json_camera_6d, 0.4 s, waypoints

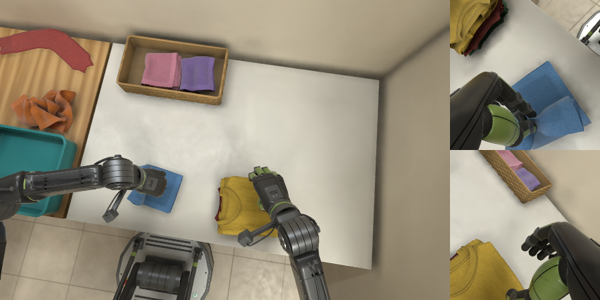R 91 117 701, -7 21 97, -26 -95 19, 60, tips 15 9 124, 21 84 125, 4 85 125, -12 85 122, -28 87 110. L -248 114 794, -42 4 90, -86 -34 -38, 0, tips 15 -35 125, 22 -50 126, 5 -49 125, -12 -47 122, -27 -49 109. Base. Camera 897, 0 -19 -98
{"right": {"position": [0.091, 0.117, 0.701], "rotation": [-0.965, 0.236, -0.118, -0.255, -0.948, 0.190], "gripper": 0.060, "thumb": [0.015, 0.009, 0.124], "index": [0.021, 0.084, 0.125], "middle": [0.004, 0.085, 0.125], "ring": [-0.012, 0.085, 0.122], "little": [-0.028, 0.087, 0.110]}, "left": {"position": [-0.248, 0.114, 0.794], "rotation": [-0.295, 0.938, -0.182, -0.857, -0.344, -0.385], "gripper": 0.000, "thumb": [0.015, -0.035, 0.125], "index": [0.022, -0.050, 0.126], "middle": [0.005, -0.049, 0.125], "ring": [-0.012, -0.047, 0.122], "little": [-0.027, -0.049, 0.109]}, "base": [0.000, 0.000, 0.000]}

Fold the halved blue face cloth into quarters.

{"right": {"position": [0.091, 0.117, 0.701], "rotation": [-0.964, 0.236, -0.118, -0.256, -0.948, 0.190], "gripper": 0.060, "thumb": [0.015, 0.009, 0.124], "index": [0.021, 0.084, 0.125], "middle": [0.004, 0.085, 0.126], "ring": [-0.013, 0.084, 0.121], "little": [-0.028, 0.087, 0.110]}, "left": {"position": [-0.220, 0.129, 0.822], "rotation": [-0.303, 0.936, -0.179, -0.812, -0.351, -0.466], "gripper": 0.000, "thumb": [0.023, -0.084, 0.093], "index": [0.018, -0.022, 0.109], "middle": [0.005, -0.036, 0.117], "ring": [-0.013, -0.048, 0.122], "little": [-0.027, -0.049, 0.109]}, "base": [0.000, 0.000, 0.000]}
